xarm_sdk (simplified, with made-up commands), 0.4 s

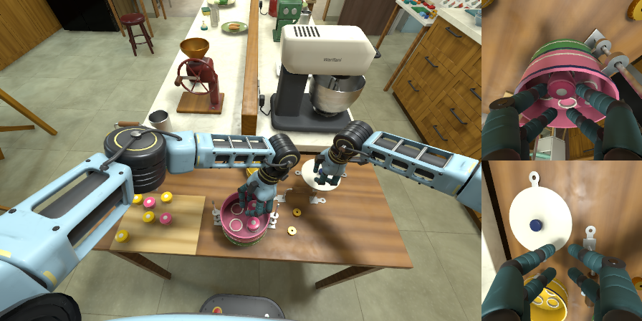R 527 -245 99, 17 0 -99, -99 0 -17, 15, tips 19 -16 131, 19 16 131, -19 16 131, -19 -16 131. L 395 -7 101, -22 30 -93, -81 -58 0, 33, tips 19 24 131, 19 -25 131, -19 -14 129, -19 14 129. Base. Head 4 53. Camera 129 3 682, 60 4 -80, 6 -100 0
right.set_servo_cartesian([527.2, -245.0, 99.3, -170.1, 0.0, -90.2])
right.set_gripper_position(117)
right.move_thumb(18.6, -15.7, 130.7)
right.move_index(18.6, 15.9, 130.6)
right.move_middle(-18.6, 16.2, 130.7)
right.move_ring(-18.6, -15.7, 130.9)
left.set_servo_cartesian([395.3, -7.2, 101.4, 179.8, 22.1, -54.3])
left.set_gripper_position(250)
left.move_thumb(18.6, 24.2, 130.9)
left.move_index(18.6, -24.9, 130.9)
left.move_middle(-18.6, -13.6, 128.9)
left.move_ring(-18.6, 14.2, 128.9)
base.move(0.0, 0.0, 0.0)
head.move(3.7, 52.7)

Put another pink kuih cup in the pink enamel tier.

right.set_servo_cartesian([527.2, -244.8, 99.4, -170.1, 0.0, -90.2])
right.move_thumb(18.6, -16.2, 130.7)
right.move_index(18.6, 16.7, 130.6)
right.move_middle(-18.6, 16.3, 130.6)
right.move_ring(-18.6, -15.8, 130.9)
left.set_servo_cartesian([395.0, -7.2, 95.8, 179.8, 21.9, -54.3])
left.set_gripper_position(327)
left.move_thumb(18.6, 29.7, 130.2)
left.move_index(18.6, -31.0, 130.3)
left.move_middle(-18.6, -19.7, 128.9)
left.move_ring(-18.6, 20.3, 128.9)
head.move(3.6, 52.6)
